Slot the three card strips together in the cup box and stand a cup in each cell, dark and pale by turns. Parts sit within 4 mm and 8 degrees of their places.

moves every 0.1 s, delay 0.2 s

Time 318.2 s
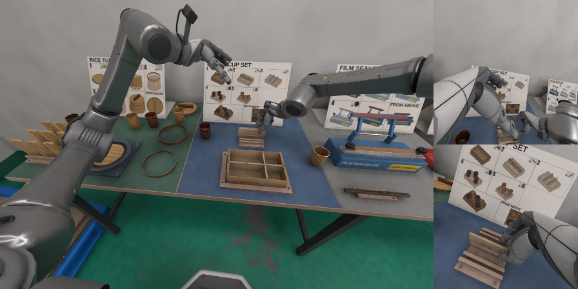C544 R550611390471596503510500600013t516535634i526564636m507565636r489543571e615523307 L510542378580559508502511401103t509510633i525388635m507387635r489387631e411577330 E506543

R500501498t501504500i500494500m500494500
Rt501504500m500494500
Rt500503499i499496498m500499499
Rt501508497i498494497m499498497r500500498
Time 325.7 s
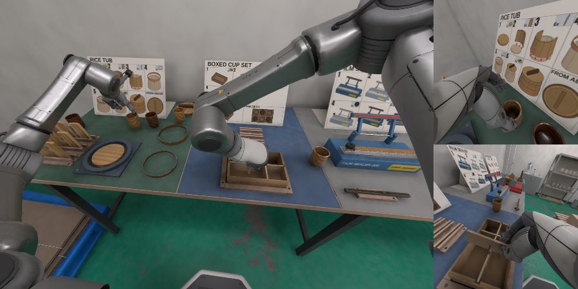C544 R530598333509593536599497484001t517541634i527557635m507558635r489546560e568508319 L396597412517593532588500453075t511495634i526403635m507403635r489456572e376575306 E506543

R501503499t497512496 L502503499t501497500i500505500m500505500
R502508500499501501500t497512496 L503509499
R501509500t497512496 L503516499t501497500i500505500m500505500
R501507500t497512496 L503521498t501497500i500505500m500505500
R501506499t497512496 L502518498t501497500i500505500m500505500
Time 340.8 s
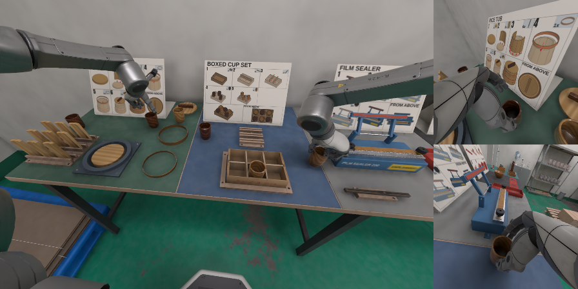C544 R602608351511595531593501464052t513514634i526583636m507582636r489543571e622512297 L419597414517593532588500453075t511495634i526403636m507403636r489457571e392516316 E506543

Rt500501500i500499500m500499500
Rt501507499i499498499m500497499r500500499
R500498499t501513499i499496499m500494499r500500497
R500491499t501515498i499494499m500493498
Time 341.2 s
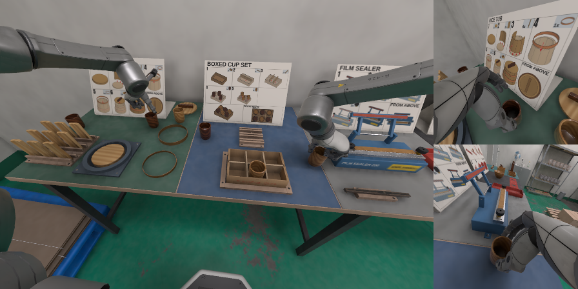C544 R602608351511595531593501464051t513514634i526581636m507581635r489543571e622512297 L419597414517593532588500453075t511495634i526403636m507403636r489457571e392516316 E506543

R499483499t501514498r500500497
R493479498500499500500t501514498i499493499m500492498r500500497
R485480497t501514498r500500497
R471482496500497500500t501514498r500500497
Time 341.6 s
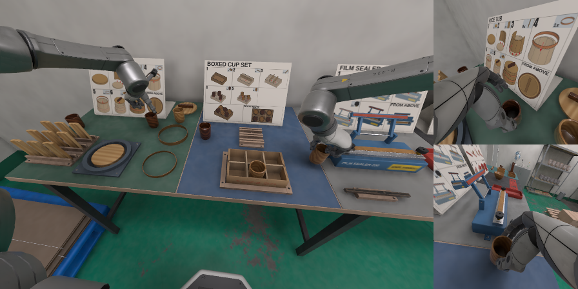C544 R600602351511595531594501465049t513516634i525581635m507580635r489544567e622509295 L419597414517593532588500453075t511495634i526403636m507403636r489457571e391516316 E506543

R458484495500496500500t501514498r500501497
R451484495500496500500t501514498r500501497e470490519
R448485494499496500500t501514498r500501497e466490520
R449485494499496500500t500514498r500501498e466491518
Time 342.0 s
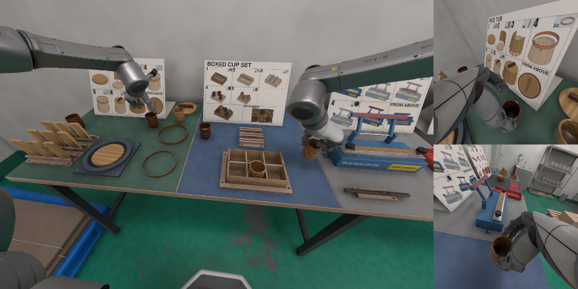C544 R584595350510594531595501470049t513516634i525581635m507580635r489544563e613505300 L419597414517593532588500453075t511495634i526403636m507403636r489457571e392516316 E506543

R451486494500496500500t500514499i500493499
R457487494500496500500t500514499r500502499
R464489495500496500500t500514498
R476492497t500514498
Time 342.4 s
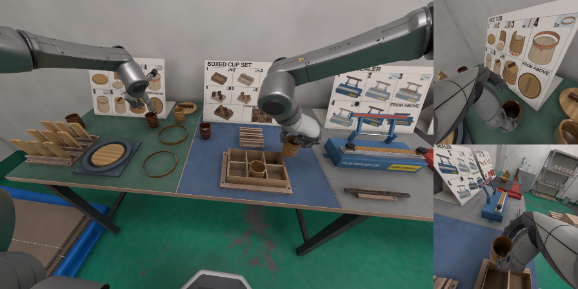C544 R564589347509595532597500475049t513516634i526580635m507580635r489546561e600501306 L419597414517593532588500453075t511495634i526403636m507403636r489457571e392516316 E506543

R486495498500499501500t500514498
R495498498t500514498
Rt500514498
Rt500514498
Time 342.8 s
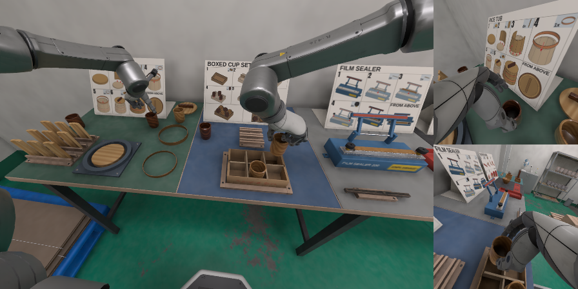C544 R556587347508595532597500477048t513516634i526580635m507580635r489547560e594500308 L419597414517593532588500453075t511495634i526403636m507403636r489457571e392516316 E506543

Rt501514498
R500499499t501514498
Rt501514498
R501500499t501514498 L501500499t500499500m500502500
R500505499499499500500t501514498 L501505499t501496500i500504500m500505500
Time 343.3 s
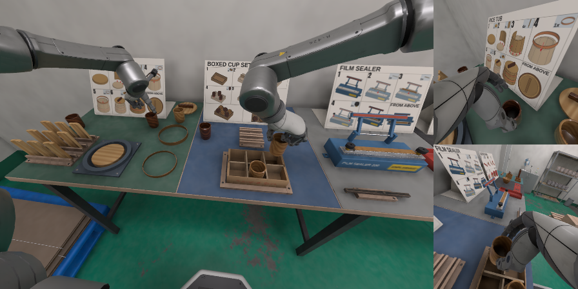C544 R556587347507595532597500477048t513516634i526580635m507580635r489547560e594500308 L419597414517593532588500453075t511495634i526403636m507403636r489457571e392516316 E506543

R500511500t501514498 L502511499501500499500
R500518500t501514498 L502517499t501496500i500504500m500505500
R500524499t501514498 L501520499500500500500t501496500i500504500m500505500
R501527499t501514498 L501516499t501496500i500504500m500505500
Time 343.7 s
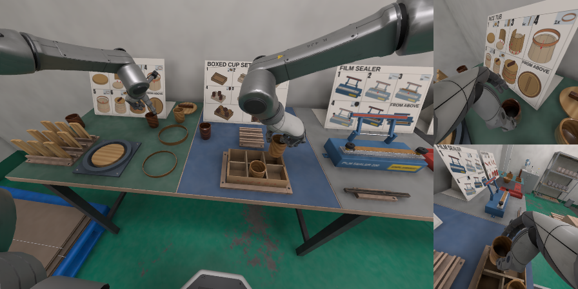C544 R556590347507595531598500478048t513516634i526580635m507580635r489547560e593503310 L419601414518593532588500453068t512492634i526407636m507408636r489457571e392518318 E506543

R501526499t501514498 L501510498t501496500i500504500m500505500
R501522498t501514498e494513509 L501503498t501496500i500504500m500505500
R501517498t501514498 L501500498t501496500i500505500m500505500
R500511499t501514498 Lt501496500i500505500m500506500
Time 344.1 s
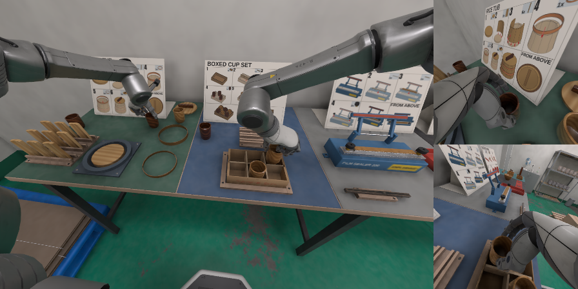C544 R556602347507595531598500478048t513516634i526580635m507580635r489547560e592509314 L419608414517593532588500453057t512487634i526412636m507414636r489457571e393521319 E506543

R501507499t501514499 Lt501496500i500505500m500506500
R501503499t501514499 Lt500501500i500506500m500500499
Rt501514498 Li500506500m500499499
Rt501514498 Lt500497500i500501500m500503499
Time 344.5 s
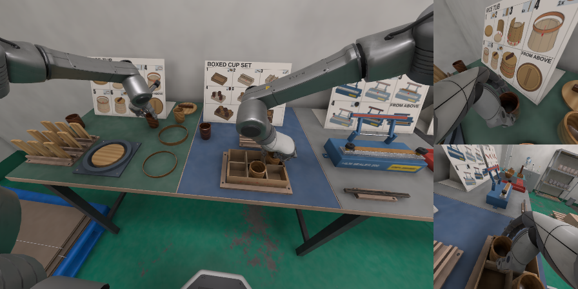C544 R556607347507595531598500478048t513516634i526580635m507580635r489547560e591512315 L419608414517593532588500453050t513485634i526418636m507418636r489457571e393521319 E506543

Rt501514498 Lt501490499i499502499m500506499r500500499
Rt501511499i499495499m499494499 L500497499t501485499i499504499m500508499r500500497
Rt500504500i500498500m500498500 L501491499t501485498i499506499
Rt500499500i500501500m500501500 L502483498t501485498m500508498r500500497
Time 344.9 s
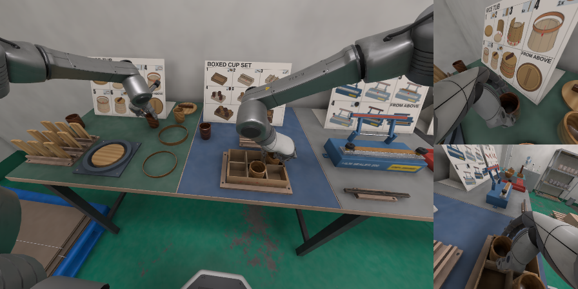C544 R555607347507595531598500478048t513516634i526580635m507580635r489547560e591512315 L419608414517593532588500453049t513485634i526419636m507419635r489457570e393521319 E506543

R501500498 L506478494t501486498i499507499r500500497
Ri500501500m500501500 L513477489500501500500t501486498r500500497
Rt500499500i500501500m500501500 L524480480500502500500t501486498r500500497
R501499499t500497500i500503500m500503500 L535483473500503500500t501486498r500499497e507484497
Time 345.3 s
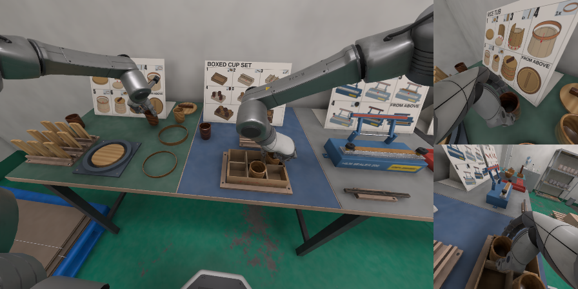C544 R556607347507595531598500478052t513514634i526582636m507582635r489547560e591512315 L421601412517593532588500453048t513484634i525419636m507419635r489457566e392517317 E506543

Rt499494500i500508500m500508500r500499503 L540485468500503500500t501486498r500499497
R501498499t499494500i500510500m500510500r500497506 L542486466499503500500t501486498
R501492499t499497500i499507500r500497507 L543486466499503500500t501486498r500499498
R501484499t500501500r500498507 L543488466499503500500t501486498
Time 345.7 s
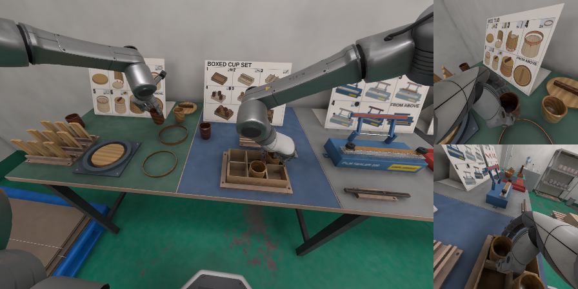C544 R556607347507595531598500478062t512510634i526588636m507587636r489546562e591511315 L435594401519593532586500450048t513484634i525419636m507420635r489456562e394510315 E506543

R503476500500501500500t500501500 L543489466500503500500t501486498r500499499
R508472501500502500500r500500503 L543490466500504500500t501486498r500498499e521487506
R520477503500505500500 L543492465499504501500t501486498
R533484506500507500500 L544493465499503500500t501486498
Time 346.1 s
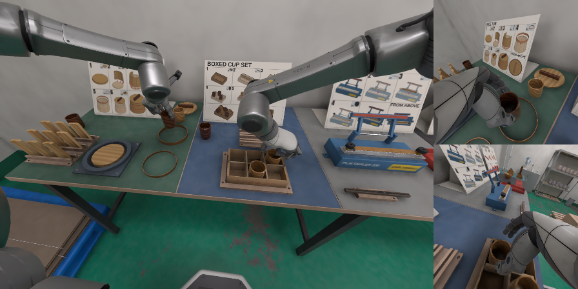C544 R556599347508595530597500477068t512509634i525593636m507593635r489543570e593506312 L453590387520593532584500446048t513484634i525419636m507420635r489454561e400504316 E506543

R543489509500510500500 L544495465499503500500t500486498i500506499
R548490510500511500500e527499485 L544496466499503500500t500486498
R550491510500512500500e525499484 L544498465499503500500t500486498
R550490509501512499500 L543498465499504500500t500486498
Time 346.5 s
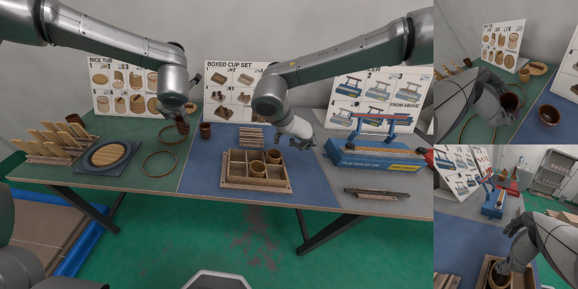C544 R571593350511595529594500466068t512509634i525593636m507593635r489543571e605505305 L471587373521593530581500442048t513484634i526419636m507420635r489453560e411500319 E506543

R550490509501512499500 L543499465499504500500t500486498e540493509
R550490510500511499500 L542499466500503500500t500486498
R549491510500511500500 L543499465500503500500t501486498
R547491510501511499500 L542500465499504500500t501486498
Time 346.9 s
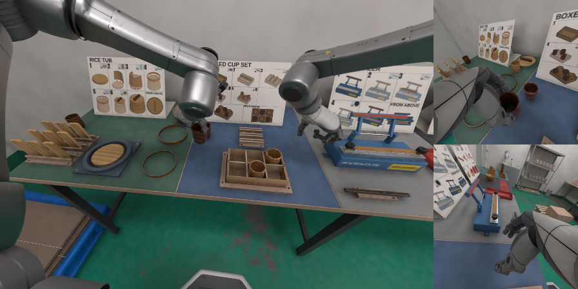C544 R592589355516595527587500450068t512509634i525593636m507593635r489543571e615505299 L489587358523593529578500438048t513484634i526419636m507420635r489453560e428496323 E506543

R541491508501510499500 L541500466499504499500t501486498
R533492506500508499500 L540499467500503499500t501486498
R522494504500506499500 L535499471500502500500t501486498e541498498
R513496503 L529500475499502500500t501486498e534499497
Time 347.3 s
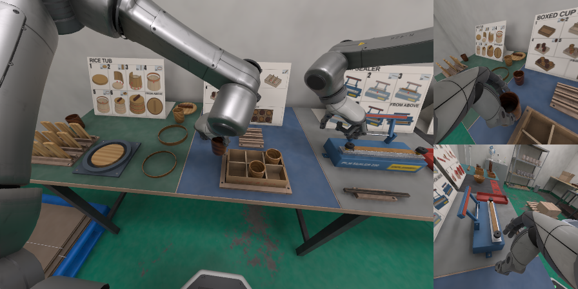C544 R612586359519595524578500437068t512509634i525593636m507593635r489543571e620507295 L507587344524593528575500434048t513484634i526419636m507420635r489453560e447495324 E506543

R505497501501502499500 L519499483499502499500t501486499
L510499489t501486499
L503499495500501500500t501486498
Lt501486498i499506499
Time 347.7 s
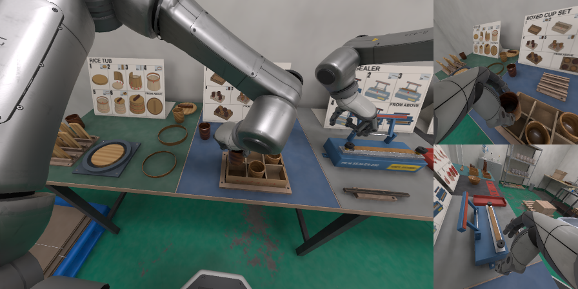C544 R617585361521595523575499434068t512509634i525593636m507593635r489543571e620507295 L518587335525593527574500432048t513484634i526419636m507420635r489453560e458495323 E506543

Lt501486498
L499500499500500499500t501486498
Lt501486498
L499499499t501486498
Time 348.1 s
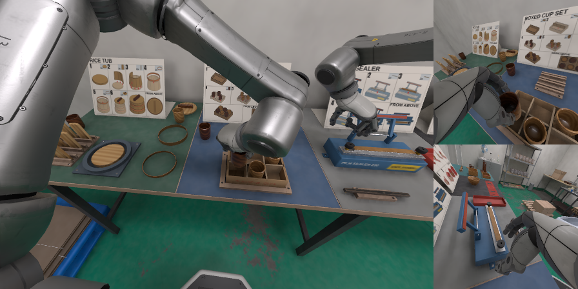C544 R617584361521595523575499434068t512509634i525593636m507593635r489543571e620507295 L519587334525593526573500432048t513484634i526419636m507420635r489453560e459495323 E506543

Lt501486498
Lt501486498
R498499499 L498499499t501486498
R497498499 L497499499t501486498
Lt501486498
Lt501486498
